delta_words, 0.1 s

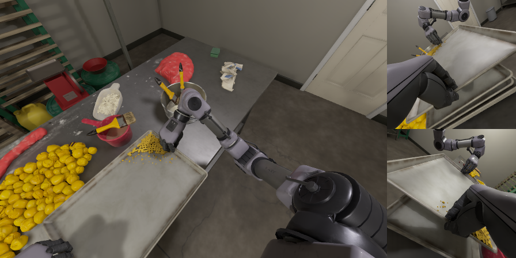R -85 580 292, -11 98 -14, -62 -18 -77, 2, tips 14 35 125, 21 52 126, 5 52 126, -11 51 123, -28 48 109. L -372 581 -62, 11 98 14, -62 18 -76, 2, tips 15 -36 124, 21 -53 126, 5 -54 125, -11 -52 122, -28 -49 109. Base. Head -51 56. Camera 732, 0 83 56, 100 0 0

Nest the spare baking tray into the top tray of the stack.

R left 1 up 1 tipaway 1 tipright 1 close 2t507542477i498475487m500488494r501493497l500500500 L left 2 up 1 near 1 tipleft 1 close 2t506462480i498524488m500511494r501506497l500500500 B498490496
